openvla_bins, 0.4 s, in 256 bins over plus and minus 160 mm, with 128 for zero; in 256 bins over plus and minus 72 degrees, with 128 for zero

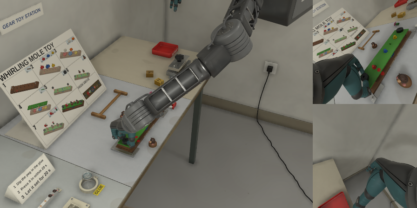R 88 -503 1798, -21 91 36, -14 -39 91, 72, tips 15 -12 123, 16 105 124, 6 44 75, -10 40 66. L -110 137 1217, -2 81 59, 64 47 -61, 12, tips 18 -28 106, 18 -65 108, 6 -45 62, -10 -43 56. Base. Camera 862, 1 -80 -59

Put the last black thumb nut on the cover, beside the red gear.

128 128 128 128 128 128 191 128 128 128 128 128 128 128 128 128 128 128 128 129 127 128 128 130 129 32 128 128 128 128 128 128 128 128 128 128 128 128 128 128 128
